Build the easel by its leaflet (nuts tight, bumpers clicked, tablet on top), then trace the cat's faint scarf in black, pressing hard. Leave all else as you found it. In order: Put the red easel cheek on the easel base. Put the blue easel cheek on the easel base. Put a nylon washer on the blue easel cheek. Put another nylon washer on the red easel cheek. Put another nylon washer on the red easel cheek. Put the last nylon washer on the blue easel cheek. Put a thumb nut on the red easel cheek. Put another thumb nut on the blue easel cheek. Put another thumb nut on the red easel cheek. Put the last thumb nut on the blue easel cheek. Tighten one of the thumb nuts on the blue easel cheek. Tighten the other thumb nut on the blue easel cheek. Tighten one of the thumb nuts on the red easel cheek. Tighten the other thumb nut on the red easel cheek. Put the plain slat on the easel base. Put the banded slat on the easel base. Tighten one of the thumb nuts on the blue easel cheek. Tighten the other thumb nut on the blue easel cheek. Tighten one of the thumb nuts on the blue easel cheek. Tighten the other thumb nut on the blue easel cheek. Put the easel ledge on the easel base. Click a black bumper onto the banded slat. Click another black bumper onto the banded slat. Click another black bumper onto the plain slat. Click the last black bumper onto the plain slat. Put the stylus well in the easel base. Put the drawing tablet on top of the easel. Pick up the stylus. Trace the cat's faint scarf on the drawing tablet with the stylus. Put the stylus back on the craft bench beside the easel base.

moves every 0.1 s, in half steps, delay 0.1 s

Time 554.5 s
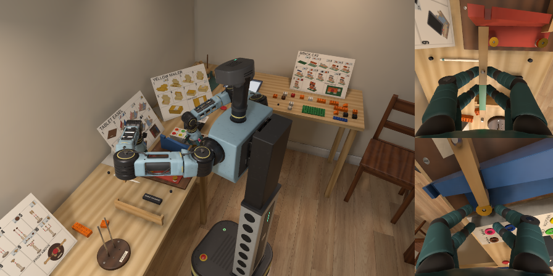C539 R489791590515597521419500559034t519475630i519525631m481524631r481476631e545718615 L419764523497600502594504466005t519509630i519488631m481488630r481509630e431695447

R494500503500430500500
R494500501500430500500
R494500499500430500500
R494498499500434500500
R496498500500452500500
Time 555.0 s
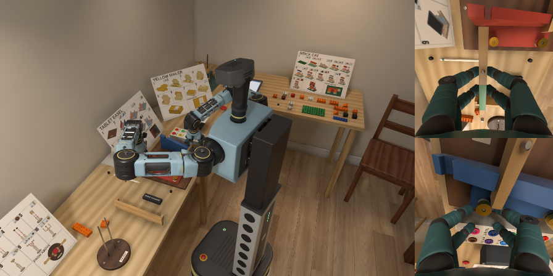C539 R487791591502597526400500505034t519475630i519525631m481525631r481476631e547715617 L419764523497600502594504466005t519509630i519488631m481488630r481509630e431695447

hold
hold
hold
hold
Rt500504500i500496500m500496500r500504500
R502500500500502500500
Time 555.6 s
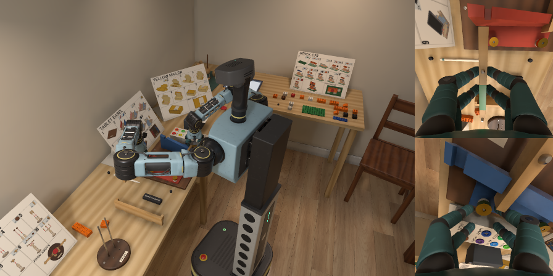C539 R487791591499597526400500494033t519475630i519525631m481525631r481476631e548714617 L419764523497600502594504466005t519509630i519488631m481488630r481509630e431695447

Ri500496500m500496500r500504500
R502500500500504500500t500503500i500496500m500496500r500504500
R502498498t500503500i500496500m500496500r500504500
R502498498500504500500t500499500i500501500m500496500r500504500
Ri500501500m500496500r500504500
